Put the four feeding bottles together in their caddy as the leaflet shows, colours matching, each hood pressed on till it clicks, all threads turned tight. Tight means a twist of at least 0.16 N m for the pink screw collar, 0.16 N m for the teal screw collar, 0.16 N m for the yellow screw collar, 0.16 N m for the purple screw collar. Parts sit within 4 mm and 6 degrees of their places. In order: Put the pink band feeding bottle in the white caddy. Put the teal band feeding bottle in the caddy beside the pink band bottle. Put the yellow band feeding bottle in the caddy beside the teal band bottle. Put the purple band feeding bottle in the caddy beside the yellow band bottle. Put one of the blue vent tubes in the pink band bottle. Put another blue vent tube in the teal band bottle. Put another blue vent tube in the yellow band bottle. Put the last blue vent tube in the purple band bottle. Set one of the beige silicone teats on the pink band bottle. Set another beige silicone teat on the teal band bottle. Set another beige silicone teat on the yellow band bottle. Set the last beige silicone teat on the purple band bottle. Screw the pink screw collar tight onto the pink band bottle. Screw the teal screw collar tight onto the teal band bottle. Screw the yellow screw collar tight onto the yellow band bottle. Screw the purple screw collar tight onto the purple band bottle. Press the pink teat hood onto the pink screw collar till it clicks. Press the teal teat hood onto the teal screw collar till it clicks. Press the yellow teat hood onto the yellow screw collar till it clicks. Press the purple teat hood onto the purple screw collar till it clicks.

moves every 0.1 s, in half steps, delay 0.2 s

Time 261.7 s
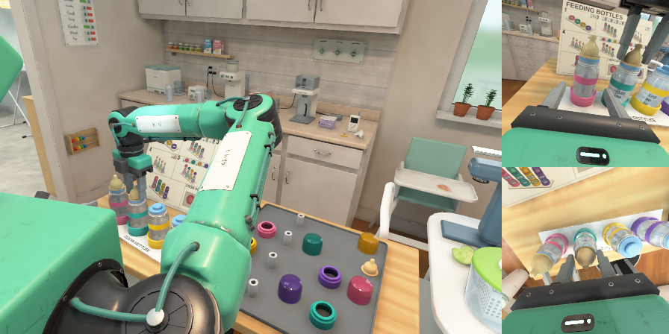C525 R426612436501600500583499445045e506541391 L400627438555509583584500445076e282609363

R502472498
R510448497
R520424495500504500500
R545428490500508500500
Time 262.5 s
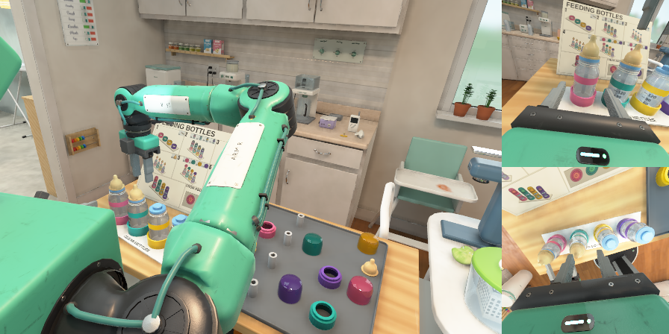C525 R435596434501600500580499440045e514533386 L399627438555509583584500445076e282609363

R610518479500520500500e587510458
R610520479498520500500e585512454
R610520479498522500500
R610518479500522500500
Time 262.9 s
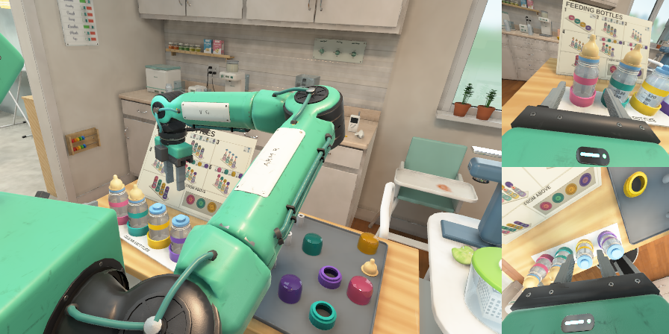C525 R459600430500600500570500428045e534533377 L400627438555509583584500445076e282609363

R612520477500520498500
R610518477500520498500e569518442
R610518479500522500500e562516439
R608518479500522500500
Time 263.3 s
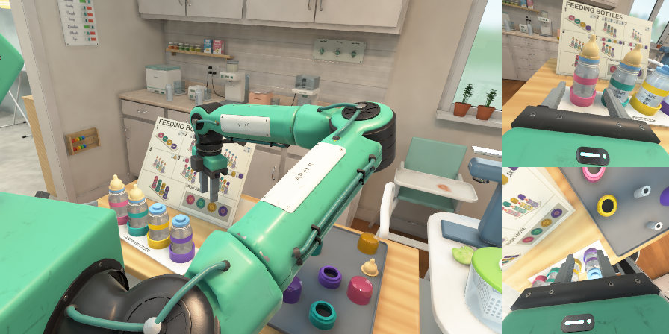C525 R482604425500600500557500418045e552537365 L400627438555509583584500445076e282609363

R610520479500520498500
R610518479500520498500
R610518479500522500500e546524437
R608518479500522500500e540520438
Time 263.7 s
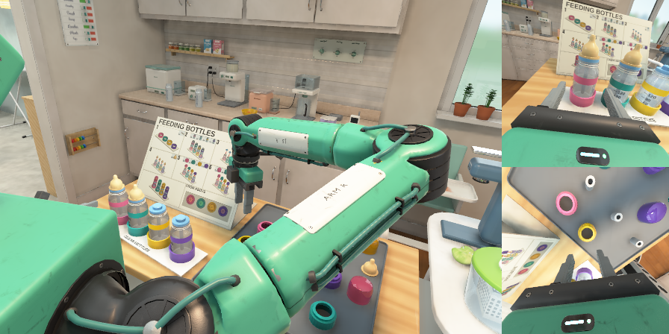C525 R506609421500600500544500410045e566541351 L400627438555509583584500445076e282609363

R608518479500520500500
R608520479500520498500
R608520479500522498500
R608518479500522498500e523524448
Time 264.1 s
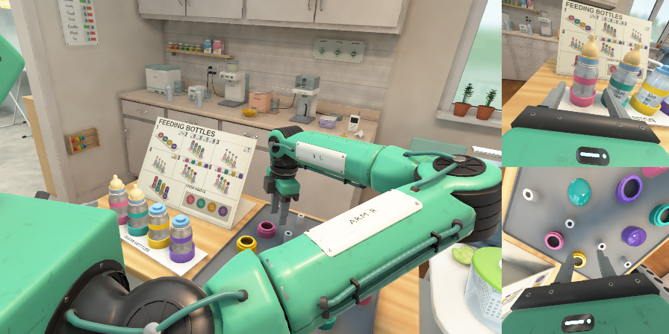C525 R527612417500600500531500405045e576547336 L400627438555509583584500445076e282609363

R608518479500520500500e520520451
R608518479500520500500e516522457
R608518481500522498500e513522464
R608520479500522498500e511520464
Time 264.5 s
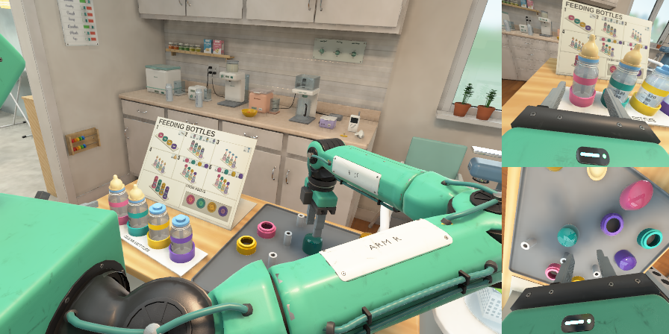C525 R553618412500600499513499401045e581553324 L400627438555509583584501445076e282609363

R608518479500520498500e508518473
R600520480500518498500e506514481
R584522482502516500500
R561522488502514500500
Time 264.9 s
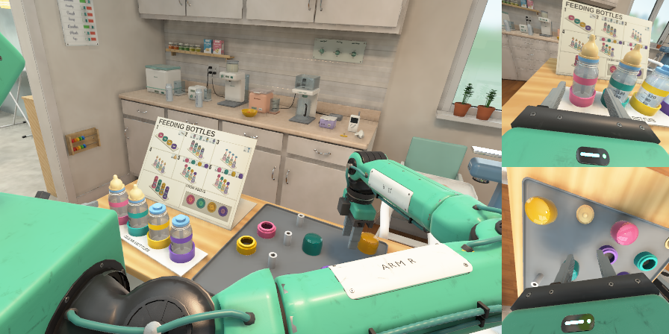C525 R577622407500600499497499400045e584558316 L400627438555509583584501445076e282609363

R537520493500508498500
R516514496500504498500
R504506497
hold
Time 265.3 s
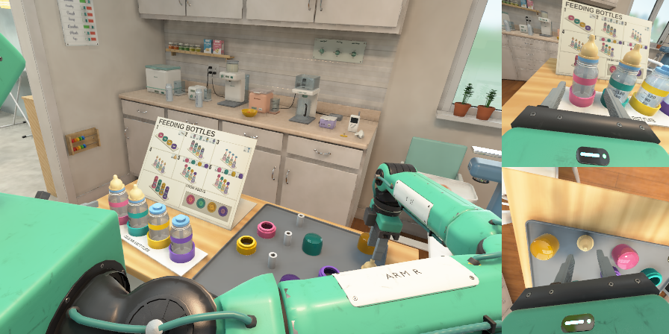C525 R591627405499600500488500401045e585560313 L400626437555509583584501445076e282609363

hold
hold
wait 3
R494496501
hold
